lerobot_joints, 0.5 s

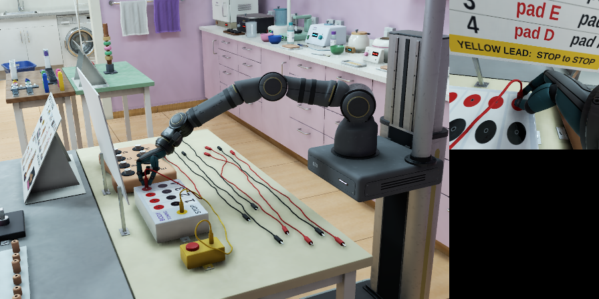R joints 32 72 16 47 43 33 -31, 699 -160 841, 23 55 -80, 94 -34 3, 0, tips 13 31 104, 14 49 105, 6 38 53. Torso joints 520. Base. Camera 988 1277 1456, -34 -88 -34, -93 37 -4
{"j1.pos": 32.5, "j2.pos": 71.8, "j3.pos": 15.8, "j4.pos": 47.0, "j5.pos": 43.4, "j6.pos": 33.0, "j7.pos": -31.1, "grip.pos": 0, "thumb_x.pos": 13.3, "thumb_y.pos": 30.8, "thumb_z.pos": 103.8, "index_x.pos": 13.6, "index_y.pos": 48.6, "index_z.pos": 105.3, "middle_x.pos": 5.6, "middle_y.pos": 37.8, "middle_z.pos": 52.7, "t1.pos": 520.4, "forward.pos": 0.0, "left.pos": 0.0, "turn_left.pos": 0.0}

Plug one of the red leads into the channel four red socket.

{"j1.pos": 32.6, "j2.pos": 73.8, "j3.pos": 16.3, "j4.pos": 46.1, "j5.pos": 43.5, "j6.pos": 32.4, "j7.pos": -32.3, "grip.pos": 0, "thumb_x.pos": 16.1, "thumb_y.pos": 55.3, "thumb_z.pos": 92.4, "index_x.pos": 18.6, "index_y.pos": 22.7, "index_z.pos": 91.5, "middle_x.pos": 5.6, "middle_y.pos": 37.7, "middle_z.pos": 52.6, "t1.pos": 519.9, "forward.pos": 0.0, "left.pos": 0.0, "turn_left.pos": 0.0}
